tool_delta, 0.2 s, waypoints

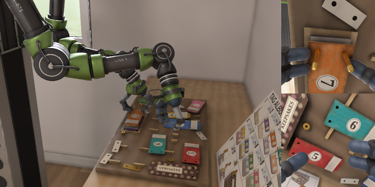R 101 452 837, 0 100 0, -41 0 91, 50, tips 0 -34 131, 12 33 132, -12 33 132. L -11 534 1118, 2 100 -1, 98 -2 -20, 45, tips 0 32 129, 12 -30 130, -12 -30 130. Base. Camera 583, 0 37 93, 100 -1 0

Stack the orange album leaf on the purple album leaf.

R500500500t500500500i500500500m500500500 L500500507500500500485t500484493i500512496m500512496 B500500500
